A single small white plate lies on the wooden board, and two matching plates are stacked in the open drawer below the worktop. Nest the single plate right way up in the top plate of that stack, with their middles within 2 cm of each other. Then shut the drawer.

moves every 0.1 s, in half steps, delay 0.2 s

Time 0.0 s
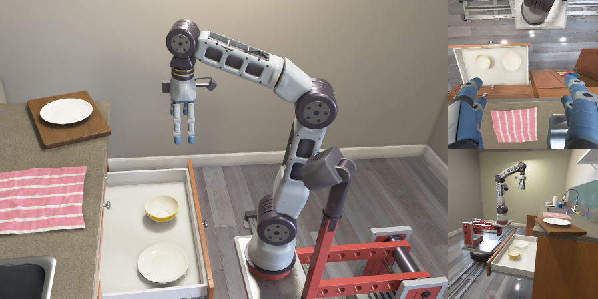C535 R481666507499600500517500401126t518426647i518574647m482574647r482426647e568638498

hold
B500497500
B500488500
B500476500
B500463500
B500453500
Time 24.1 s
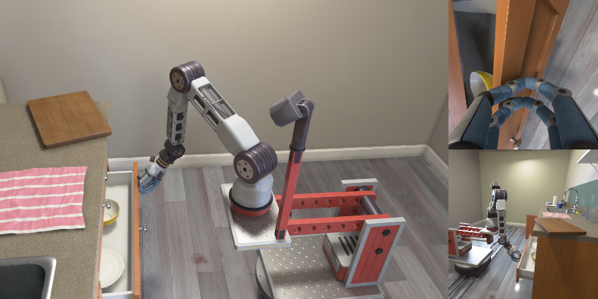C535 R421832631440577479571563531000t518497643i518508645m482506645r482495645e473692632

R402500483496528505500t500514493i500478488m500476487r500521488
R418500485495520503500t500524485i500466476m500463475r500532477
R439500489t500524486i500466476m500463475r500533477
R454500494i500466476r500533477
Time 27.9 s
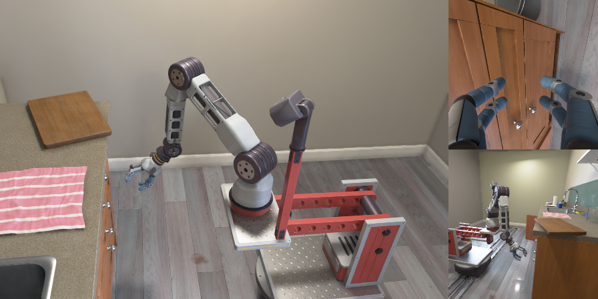C535 R419822631434574488573567512055t518465647i518535647m482535647r482464646e475684627

hold
hold
hold
hold
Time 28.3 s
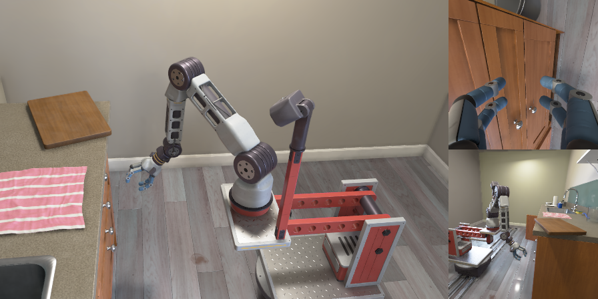C535 R419822631434574488573567512055t518465647i518535647m482535647r482464646e475684627

done
